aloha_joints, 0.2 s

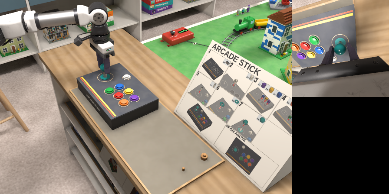R joints -57 95 87 89 85 93 155, 785 121 111, 0 0 -100, 13 99 0, 41. Torso joints 580. Camera 252 -716 773, 51 57 -64, 74 -67 0
[-1.003, 1.658, 1.521, 1.558, 1.480, 1.621, 2.712, 0.37, 0.580]

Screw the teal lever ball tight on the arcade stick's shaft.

[-1.001, 1.663, 1.527, 1.556, 1.475, 1.615, 2.512, 0.37, 0.580]
